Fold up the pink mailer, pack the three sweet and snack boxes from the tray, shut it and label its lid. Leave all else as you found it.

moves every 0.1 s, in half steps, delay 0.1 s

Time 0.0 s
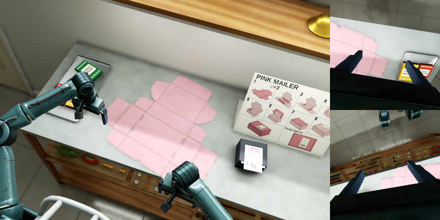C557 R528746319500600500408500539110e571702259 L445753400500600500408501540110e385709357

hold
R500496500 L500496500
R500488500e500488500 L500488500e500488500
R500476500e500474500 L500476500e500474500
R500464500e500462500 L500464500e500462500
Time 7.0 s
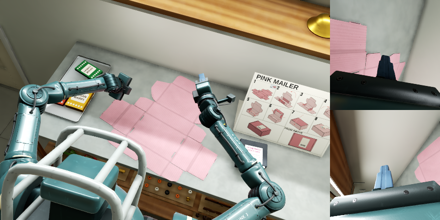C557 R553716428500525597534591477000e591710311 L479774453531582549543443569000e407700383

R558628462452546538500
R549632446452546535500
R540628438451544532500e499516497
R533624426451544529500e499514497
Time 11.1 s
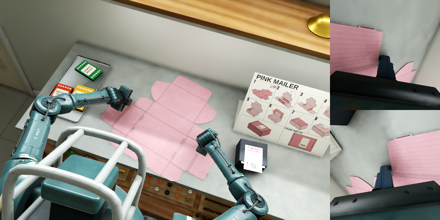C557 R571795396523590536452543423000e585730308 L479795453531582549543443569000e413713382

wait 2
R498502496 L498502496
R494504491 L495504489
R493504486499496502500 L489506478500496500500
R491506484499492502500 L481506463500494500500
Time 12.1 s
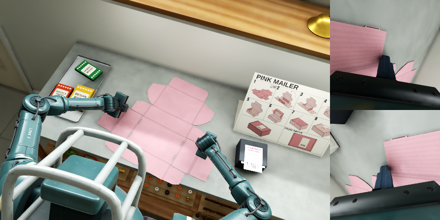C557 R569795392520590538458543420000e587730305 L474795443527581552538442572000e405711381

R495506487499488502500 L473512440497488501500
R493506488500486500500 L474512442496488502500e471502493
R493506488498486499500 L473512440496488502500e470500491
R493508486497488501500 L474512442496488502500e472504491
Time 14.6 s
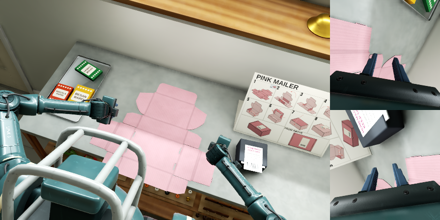C557 R584776384537574556468567433042e597722289 L463773424518583552522445580044e386701377

R541490460543506479500 L503452499466478482500
R523490460541496482500 L508460498455472477500
R505492457540488484500 L514468497447466471500e505490503
R487494455538482487500 L518472495442464468500e508498506
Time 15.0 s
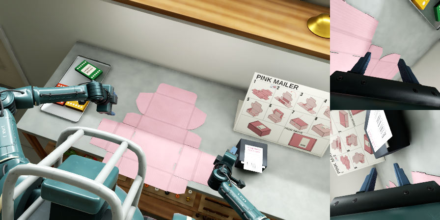C557 R591774376547551572476586455044e599722274 L464764424522591535504463593070e384697376

R469496453534476492500 L521474495439462466500
R450496449531468494500 L521474495436460466500
R435496446527462496500 L522472496436460466500
R420498440522456500500 L524468497436460466500
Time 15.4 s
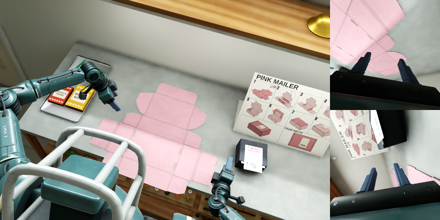C557 R583773364532526591489597477044e600720262 L468758423542591499470515594070e386698377

R409500435517452504500 L523468499439460466500
R400506427510448507500 L522466500439460466500
R396520425505446506500 L522466500439462466500
R406542429507452505500 L521466502440462467500e503524499
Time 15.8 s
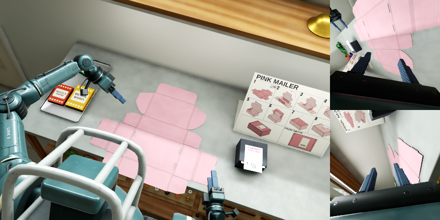C557 R566773352503517598492598483044e600714254 L472751423563575478457557570070e389704378

R425562439509462501500e493536510 L518468505445464470500e499524497
R451576462517476497500e486566524 L515472506454470476500e497532493
R475580483523486491500 L514478505463476480500e499540494
R487568494520494492500 L509486504474484485500e498536492
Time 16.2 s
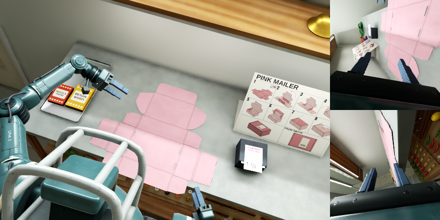C557 R550787339475508596496599491044e598721255 L477744424584546472460588526070e389710377

R496546499516498494500 L505490503482490490500e500526493
R500522500 L502494501491494496500e499510497
hold
R500500500
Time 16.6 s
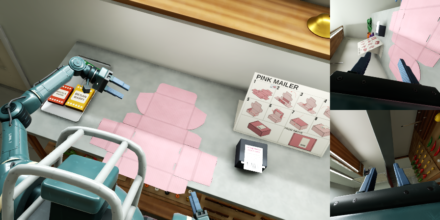C557 R550796339473500596500600500044e594733259 L478742425589538474464593512070e389716376

hold
R496500502
R486500507
R468500512
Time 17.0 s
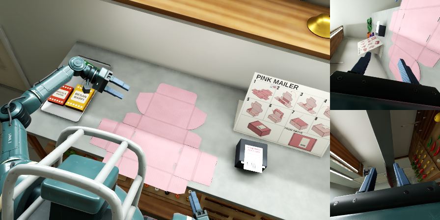C557 R549796339473500596500600500044e594733259 L478742425589538474464593513070e389715376

R442500521
R421500531
R408498536
R406498538
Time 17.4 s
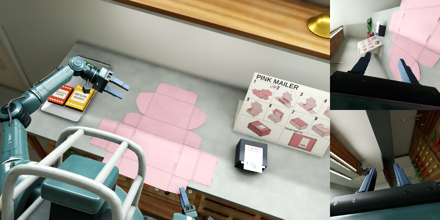C557 R536796344473500596500600500044e591738262 L478742425589538474464593513070e389715376

R416500535
R429500534
R445500528
R462500520e481522521
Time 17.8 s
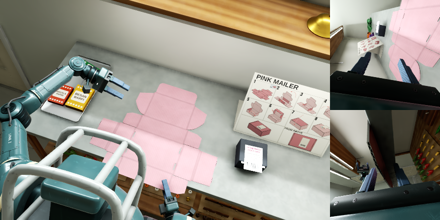C557 R519796351473500596500600500044e583749266 L478742425589538474464593513070e389715376

R482500509
R495500504
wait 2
R500500500500500500460
R500500500500500500460
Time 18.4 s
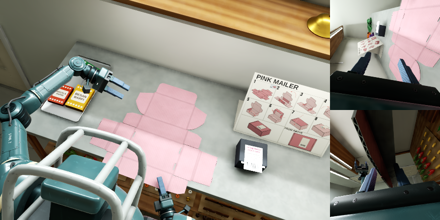C557 R515796353473500596500600500044e581752269 L478742425589538474464593513070e389716376

R500500500500500500460
R500500500500500500466
hold
hold
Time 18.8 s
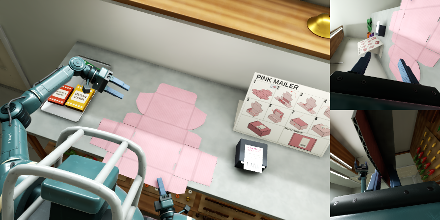C557 R515796353473500596500600500015e581752269 L478742425589538474464593513070e389716376

hold
hold
hold
hold
R502500501493500503500
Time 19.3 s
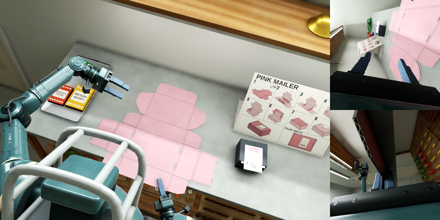C557 R515796353473500596500600500003e581752269 L478742425589538474464593513070e389716376

R502494501478502507500
R504490505465502512500
R505488506457502514500e521474476
R505486506452500518500
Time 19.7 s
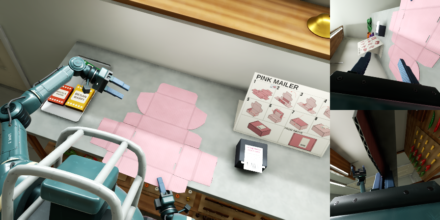C557 R515794354473515595494598483003e583749267 L478742425589538474464593513070e389716376

R504484505449500518500
R503486507449500518500
R503488509449500518500
R503488509446500519500
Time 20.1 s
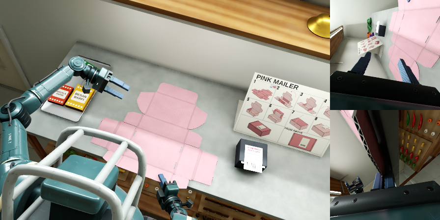C557 R516790355469543585482585450003e589741268 L478742425589538474464593513070e389715376

R503490509446500519500
R504494512446500519500
R505494513446500519500
R505494513447500517500
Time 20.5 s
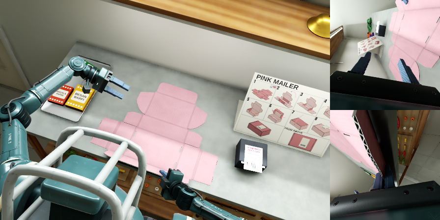C557 R517787358462566564473558423003e595730280 L478742425589538474464593513070e389715376

R505498513447502517500
R504500512450502517500
R507502512450502517500
R505504513448502516500e488484545
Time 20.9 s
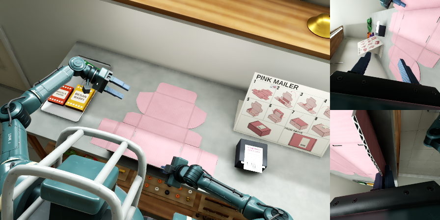C557 R518785361452579538468525408003e597717293 L478742425589538474464593513070e389715376

R508508517442504518500e477524540
R506510519429504522500e464552546
R506514519425502524500e452552559
R505518518425502524500e442542572
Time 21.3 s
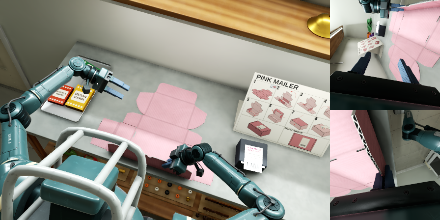C557 R520785365440580502468479408003e593719302 L478742425589538474464593513070e389716376

R503520517428502524500
R503520514434504523500
R502518511442502518500
R499514504460502512500
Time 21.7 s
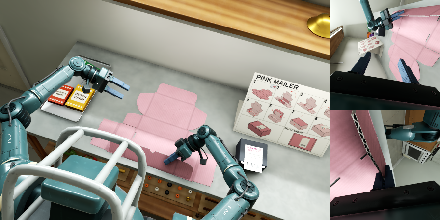C557 R521788370427560467476433430003e579727318 L478742425589538474464593513070e389716376

R495508497
R492502480501500498500
R488498460515500496500
R486490447528500495500e571480435
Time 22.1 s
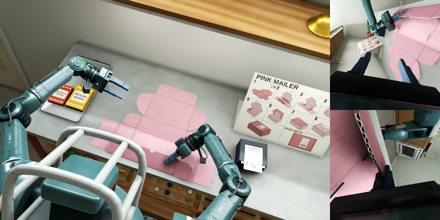C557 R521788369425555463477426437003e574730322 L478742425589538474464593513070e389716376

R483478440536500498500
R481470439539502503500
R482466442542502507500
R480464440542504507500
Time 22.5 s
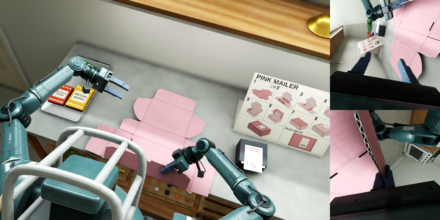C557 R517784357427565478474445421003e589725306 L478742425589538474464593513070e389716376

R478466439543504505500
R478468439540506505500
R481468439542506507500
R481466439538506509500
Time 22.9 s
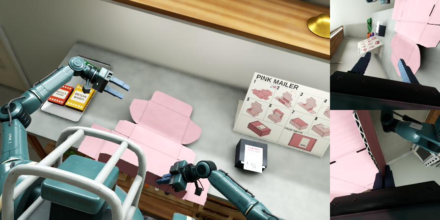C557 R513777345425566502472471408003e598721287 L478742425589538474464593513070e389716376

R483466440530506513500
R488470453521504515500
R494476469512502515500
R497486486505500511500
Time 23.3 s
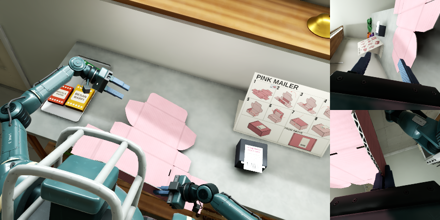C557 R510770333421559520469491405003e601716269 L478742425589538474464593513070e389716376

hold
R498498499
hold
L500500500500500500476
L499512502498500499500
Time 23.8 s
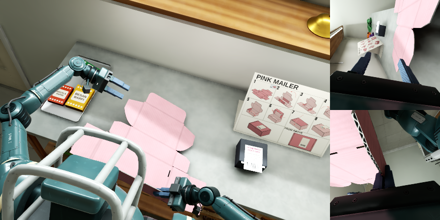C557 R510768331419555521470492405003e601714266 L478742425589538474464593513070e389716376

L496528502497498501500
L493552503494498501500
L488572504492496502500
L493580503490496500500
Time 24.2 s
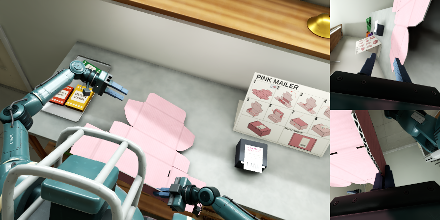C557 R510768331419555521470492405003e601714266 L476750425589537474464593509046e390718375

L504574501490496500500
L528560495
R500500500501500503500 L548546487
L563534482
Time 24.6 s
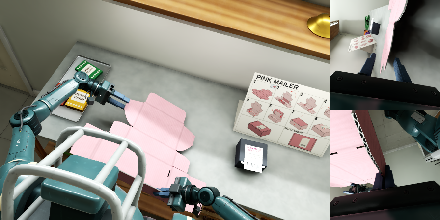C557 R510768331419555521470492405003e601714267 L479764425589536473464593503046e395726375

L567528480
L557522483
L541516489
L523510494
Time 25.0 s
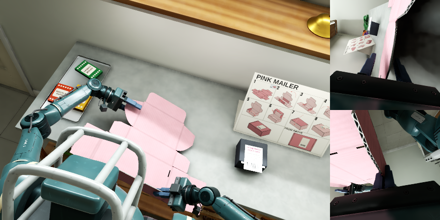C557 R510768331419555521470492405003e601714266 L492770421589536473464593503046e402730375

hold
hold
L498500499499500502460
L500500500499500502460
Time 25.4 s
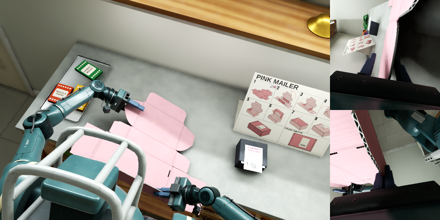C557 R510768331419555521470492405003e601714266 L494771420589536474463593503045e404731375

L500500500500500500460
L500500500
hold
hold
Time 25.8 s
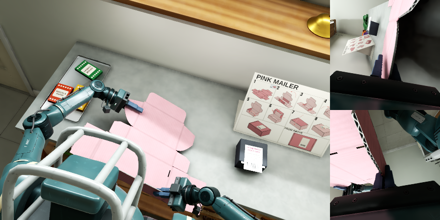C557 R510768331419555521470492405003e601714266 L494771420589536474463593503009e404730375

hold
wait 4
R497502501 L503494499504502498500
R497504501500500500500 L506486499509504494500
R494508501498500496500 L509472494525510485500
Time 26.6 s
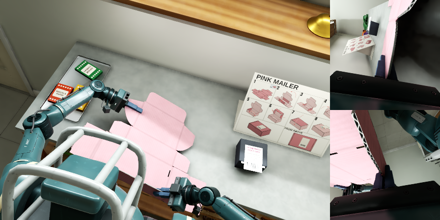C557 R510769331419555521470492405003e601715266 L494770420589536474464593504003e404730375

R491514503496500492500 L511460488540516477500
R489520509496500488500e499506533 L508454484550520469500
R487526515496500485500 L502456479555520462500
R493528529495502482500 L495464482557520459500e487518487
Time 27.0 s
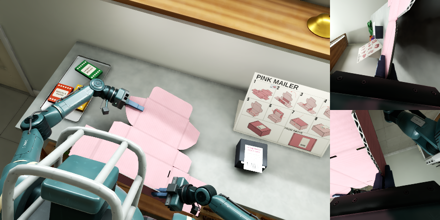C557 R508772331422560519470491405003e601716271 L496763419592529473480593531003e402732374

R497530544497502479500 L492472487558518457500
R504530558501504477500 L487484491557516459500
R507532568507504476500 L481494489558514457500e514538480
R513532574512504475500 L477502487557512459500e516538480
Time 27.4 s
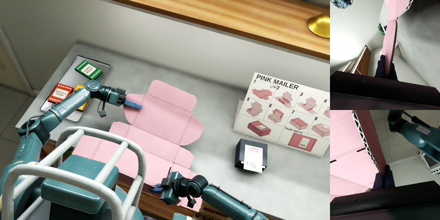C557 R507778337430570516469491405003e599720282 L494756417595514472507577564003e400736371

R513530577515504474500 L474510485556510461500e517532482
R515524573515504479500 L477510477552508466500e504524483
R518512566516502484500 L479504467549504475500
R518508551516500491500 L482508452539502485500
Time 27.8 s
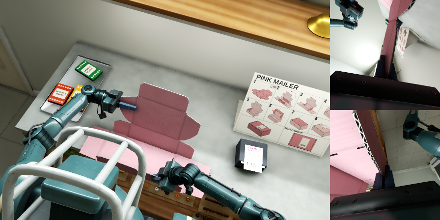C557 R509785350444580521467501406003e595723294 L489756416595497469529538588003e403743367

R513510531 L482516437526504491500
R509510523508504496500 L482534430513504495500
L481548432508502498500
L486556447503502499500
